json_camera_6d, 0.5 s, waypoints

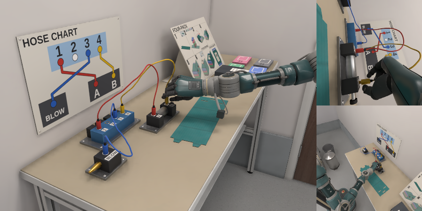R 39 -28 1027, -61 26 75, -79 -23 -56, 10, tips 15 29 125, 15 65 126, 7 43 72, -10 41 64, -21 39 58. Base. Camera 488, 0 -90 -43
{"arm": {"position": [0.039, -0.028, 1.027], "rotation": [-0.028, 0.938, -0.346, -0.792, -0.232, -0.565], "gripper": 0.010, "thumb": [0.015, 0.029, 0.125], "index": [0.015, 0.065, 0.126], "middle": [0.007, 0.043, 0.072], "ring": [-0.010, 0.041, 0.064], "little": [-0.021, 0.039, 0.058]}, "base": [0.000, 0.000, 0.000]}

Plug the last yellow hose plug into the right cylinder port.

{"arm": {"position": [0.038, -0.034, 1.025], "rotation": [-0.019, 0.939, -0.342, -0.798, -0.220, -0.561], "gripper": 0.009, "thumb": [0.014, 0.029, 0.125], "index": [0.014, 0.065, 0.126], "middle": [0.006, 0.044, 0.074], "ring": [-0.010, 0.040, 0.065], "little": [-0.021, 0.039, 0.059]}, "base": [0.000, 0.000, -0.001]}
